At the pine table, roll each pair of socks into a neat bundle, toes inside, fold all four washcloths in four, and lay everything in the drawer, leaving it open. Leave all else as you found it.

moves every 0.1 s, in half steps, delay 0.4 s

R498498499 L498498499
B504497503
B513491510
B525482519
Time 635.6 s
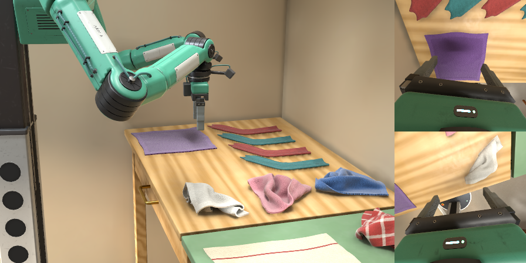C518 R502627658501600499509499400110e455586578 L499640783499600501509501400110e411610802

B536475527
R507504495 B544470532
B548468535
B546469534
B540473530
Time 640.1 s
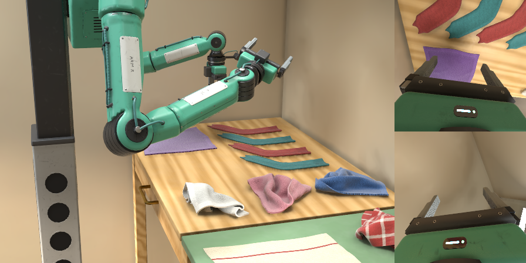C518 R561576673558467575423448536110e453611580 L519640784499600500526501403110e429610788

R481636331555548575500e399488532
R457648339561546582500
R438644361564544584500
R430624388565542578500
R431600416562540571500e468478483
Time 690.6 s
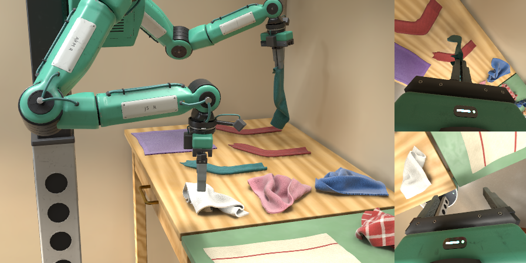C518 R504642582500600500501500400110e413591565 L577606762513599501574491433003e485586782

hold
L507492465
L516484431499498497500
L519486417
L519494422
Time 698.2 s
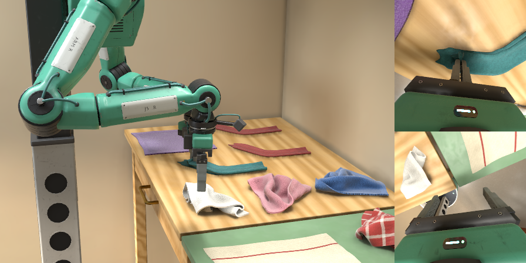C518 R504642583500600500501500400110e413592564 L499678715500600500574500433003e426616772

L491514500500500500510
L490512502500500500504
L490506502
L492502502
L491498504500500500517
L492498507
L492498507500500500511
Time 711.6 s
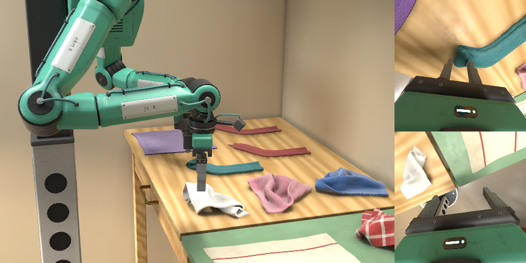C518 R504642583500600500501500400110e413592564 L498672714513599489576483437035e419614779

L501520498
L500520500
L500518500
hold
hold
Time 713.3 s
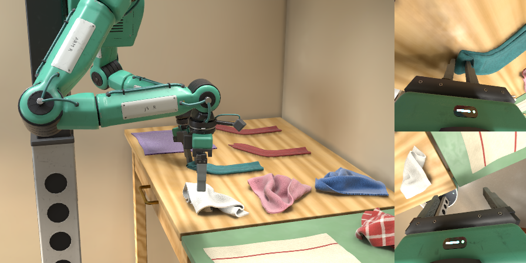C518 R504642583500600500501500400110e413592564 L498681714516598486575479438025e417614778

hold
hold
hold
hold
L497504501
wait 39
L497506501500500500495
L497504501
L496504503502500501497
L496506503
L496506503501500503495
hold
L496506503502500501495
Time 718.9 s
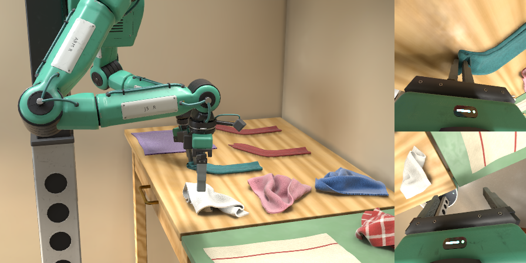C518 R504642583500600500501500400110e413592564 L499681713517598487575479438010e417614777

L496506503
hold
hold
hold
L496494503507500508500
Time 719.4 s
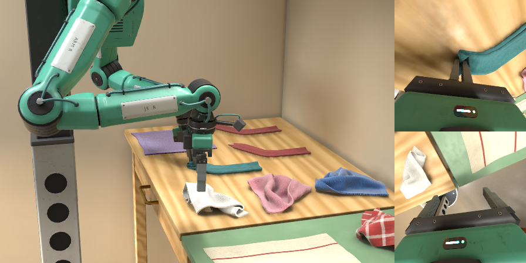C518 R504642583500600500501500400110e413592564 L499681714516598486575479438007e417614778

L496484503513500514500
L497480501514502516500
L498480499514502516500
L502480496514500516500
L502480496514500516500
L506480494514500516500
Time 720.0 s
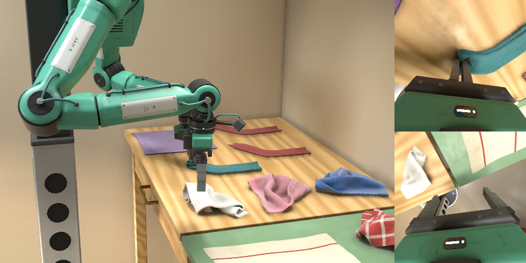C518 R504642583500600500501500400110e413592564 L498678714508599493576489436006e421615775

L509482491514500516500
L513486489514500516500
L516490488515500515500
L516496486515500515500
L516498486514500516500
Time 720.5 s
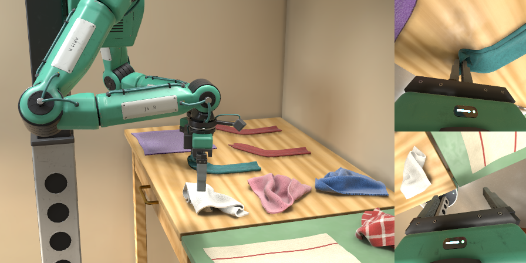C518 R504642583500600500501500400110e413592564 L500673712495600504577507436006e430616770

L515500485514500516500
L516502483512500516500
L516506486512500516500
L516512488512500516500
L513518489513502514500
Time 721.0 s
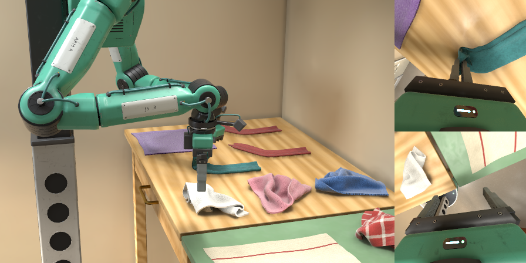C518 R504642583500600500501500400110e413592564 L505672708478596519574529439006e445616757

L510520490513502514500
L506522494510500512500
L504518497507500508500
L500512500
hold
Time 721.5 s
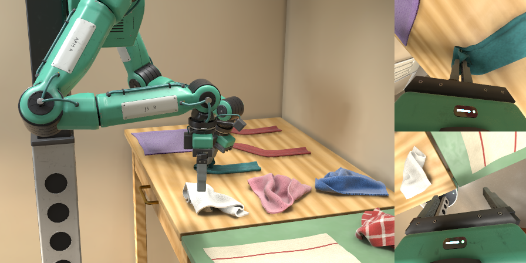C518 R504642583500600500501500400110e413592564 L509676705465589530568546443006e457614746

hold
hold
L497500501500500500503
hold
L499498502500500500507
L499496502
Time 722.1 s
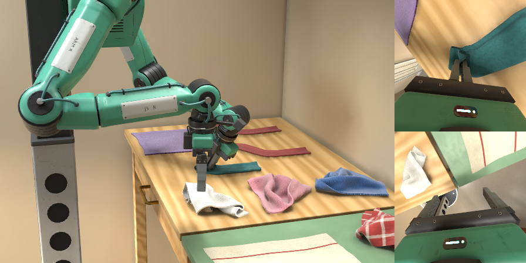C518 R504642583500600500501500400110e413592565 L510679704461586533566551445006e460612742

L499496502498500499507
L500492500
L504488497500500500505
L508478493
L512470490499500497508
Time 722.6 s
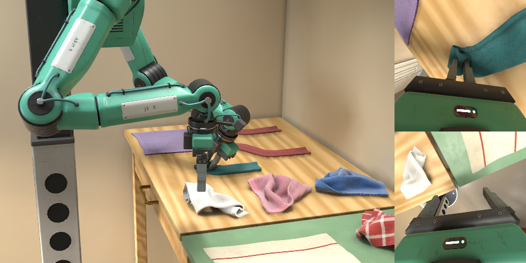C518 R504642583500600500501500400110e413592565 L510678704461586533566551445022e460612742

L508472493495500493500e504498509
L502476496490498488510
L496480503484498483500
L496482503479500475510
L494484506477500472500
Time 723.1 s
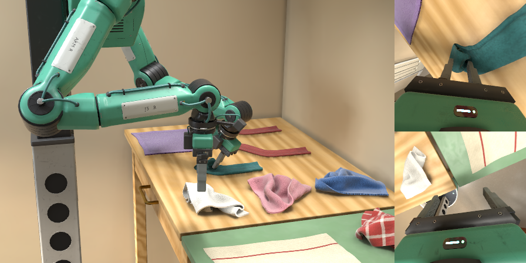C518 R504642583500600500501500400110e413592564 L512674702462586532566550444035e461612742

L492486507477500472510
L488488510476500473500
L488490510476500473510
L484492512477498472500
L483492516478498473500e436502557
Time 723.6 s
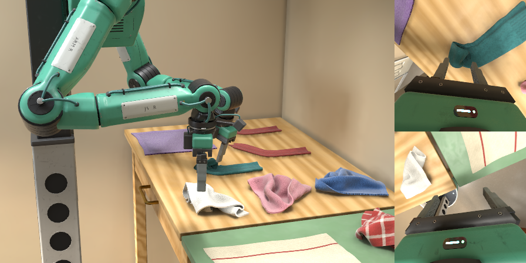C518 R504642583500600500501500400110e413591565 L512669702479596518574528439055e452615751

L487494511486500484500
hold
L498500499498500499500
hold
hold
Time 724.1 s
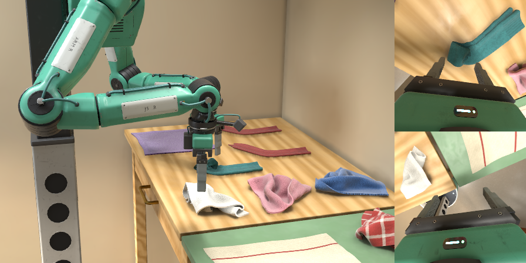C518 R504642583500600500501500400110e413592564 L509666705506600496577493437075e434617767

hold
hold
hold
L496500503
L496498503
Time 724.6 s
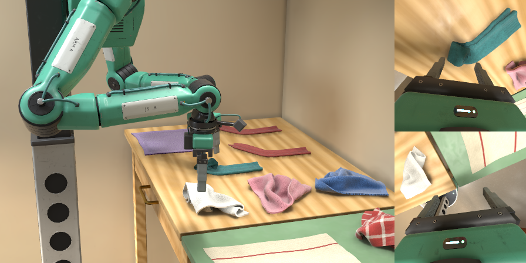C518 R504642582500600500501500400110e413592564 L509666705507600494577491437075e433617767

hold
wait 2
L501516498500500500503
L505534496500500500505
L505538496
L504532497
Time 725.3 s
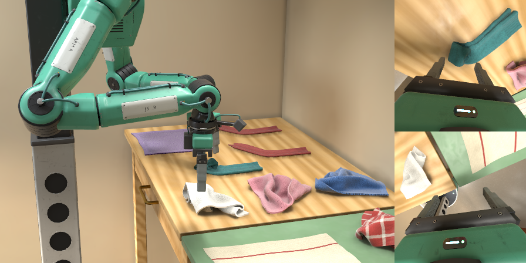C518 R504642583500600500501500400110e413592564 L508666705507600494577491437075e433617767

L501528498
L498524499
L497522501
L497520501
L499516502
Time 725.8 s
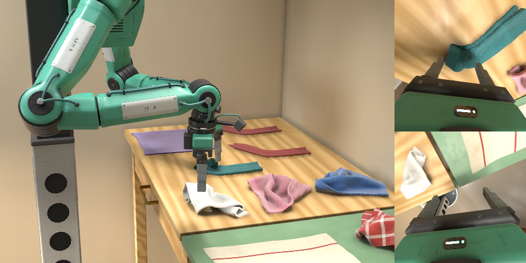C518 R504642583500600500501500400110e413592564 L510674705506600495577492437080e433617765

L499510502501502498497
L496504503
L495500504500500500497
L494498506
L492496507500500500497
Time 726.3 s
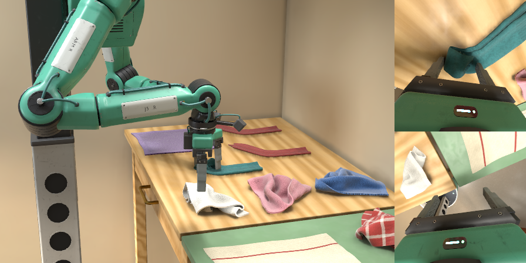C518 R504642583500600500501500400110e413592564 L510680704506600495577492436080e433618764

L489496508
L489498508500500500497
L490498506
L490498506498500499497
L492498507
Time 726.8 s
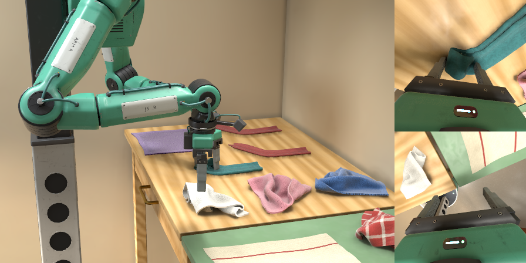C518 R504642583500600500501500400110e413592564 L509680705507600495576492436072e432617765

L492498507500500500497
L492498507
L493498505500500500497
L493498505
L493498505500500500497
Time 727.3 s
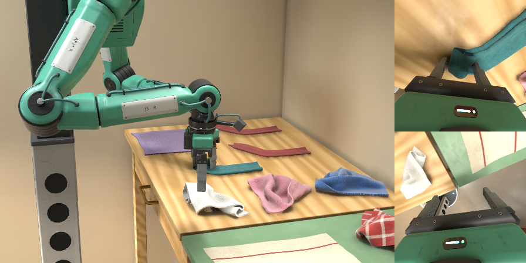C518 R504642583500600500501500400110e413592564 L507680707507600494576491436063e430617767

L493498505
L493498505500500500497
Le501498507
L496500503500500500497
L499498502
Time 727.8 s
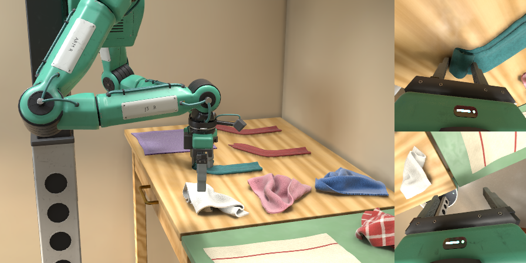C518 R504642583500600500501500400110e413592564 L505680708506600495576492436057e428617768

L499498502500500500497
hold
L497500501501500498497
hold
L497498501500500500497
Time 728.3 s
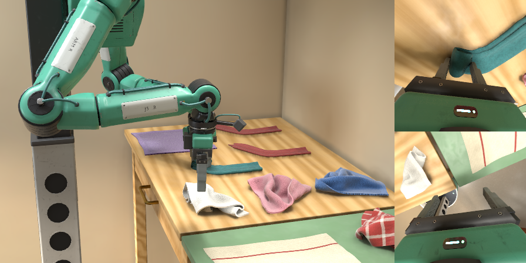C518 R504642583500600500501500400110e413592564 L505680709506600495576492436048e429617769

hold
L499498502498500499497
hold
L497500501500500500497
hold
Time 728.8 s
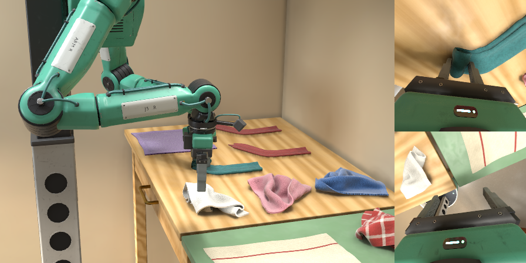C518 R504642583500600500501500400110e413592564 L505680709507600495576492436042e428617769

L497498501500500500497
hold
L499498502500500500497
hold
L497500501500500500497
